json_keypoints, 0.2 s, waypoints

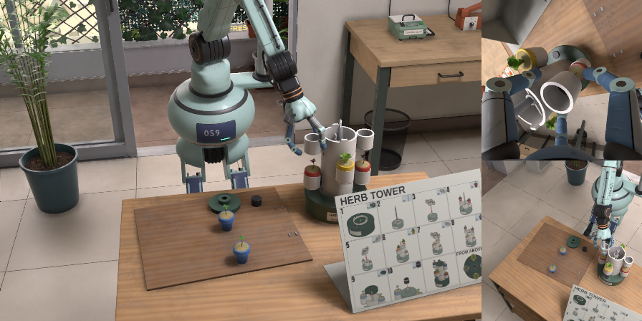R 520 239 241, 30 32 -90, -81 -40 -42, 73, tips 0 -44 146, 39 22 146, -39 22 147. Base. Camera 2030 -200 1142, -85 12 -52, 16 99 -2
{"arm": {"points": [483.7, 199.8, 348.6, 557.7, 257.6, 260.6, 482.1, 219.9, 221.5], "thumb": [0.0, -44.0, 146.0], "index": [38.7, 22.5, 146.1], "middle": [-38.9, 22.4, 146.8]}, "base": [0.0, 0.0, 0.000]}

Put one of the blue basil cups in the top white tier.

{"arm": {"points": [483.4, 199.4, 358.1, 557.3, 257.2, 270.1, 481.9, 219.6, 231.1], "thumb": [0.0, -44.2, 146.1], "index": [38.6, 22.2, 146.1], "middle": [-39.1, 22.9, 146.7]}, "base": [0.0, -0.2, 0.000]}
